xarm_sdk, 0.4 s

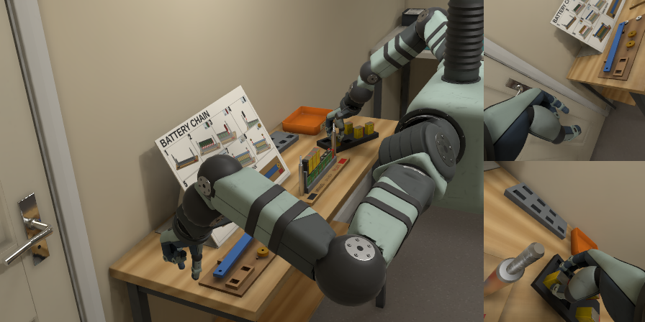R 505 -526 844, 0 -1 -100, 89 -46 0, 16, tips 12 25 105, 20 52 105, 5 54 105, -8 34 55. L 413 418 994, 0 0 -100, -94 35 1, 16, tips 13 -19 105, 13 -60 105, 5 -36 62, -9 -34 55. Base. Camera -142 1116 1623, 47 -77 -43, -87 -49 -7
right.set_servo_cartesian([504.9, -526.1, 843.6, 179.9, 0.5, 62.8])
right.set_gripper_position(167)
right.move_thumb(12.2, 24.5, 104.7)
right.move_index(20.3, 52.3, 105.3)
right.move_middle(5.4, 53.7, 105.2)
right.move_ring(-8.4, 33.8, 55.4)
left.set_servo_cartesian([412.7, 417.9, 993.6, 179.7, 0.1, -110.5])
left.set_gripper_position(171)
left.move_thumb(13.2, -19.2, 104.9)
left.move_index(12.8, -59.6, 105.3)
left.move_middle(4.8, -36.4, 62.4)
left.move_ring(-8.6, -33.9, 55.0)
base.move(0.0, 0.0, 0.0)

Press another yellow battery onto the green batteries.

right.set_servo_cartesian([505.3, -525.9, 859.6, 179.9, 0.5, 62.8])
right.set_gripper_position(0)
right.move_thumb(16.8, 59.0, 86.5)
right.move_index(17.2, 36.4, 98.2)
right.move_middle(4.6, 37.5, 97.2)
right.move_ring(-8.4, 33.8, 52.4)
left.set_servo_cartesian([412.7, 417.7, 993.6, 179.7, 0.0, -110.5])
left.set_gripper_position(175)
left.move_thumb(13.1, -19.3, 104.9)
left.move_index(13.0, -59.1, 105.4)
left.move_middle(4.7, -36.5, 62.6)
left.move_ring(-8.6, -33.5, 54.3)
